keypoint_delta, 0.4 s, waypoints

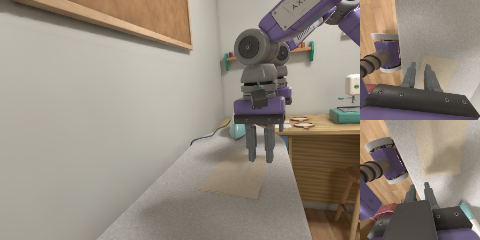R 286 174 705, 0 100 0, -87 0 49, 24. L 158 174 468, 0 100 0, -88 -1 48, 24. Camera 1154, -2 17 99, 99 10 0

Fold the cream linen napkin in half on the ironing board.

R499486500500500500500500500 L500486500500500501500500501
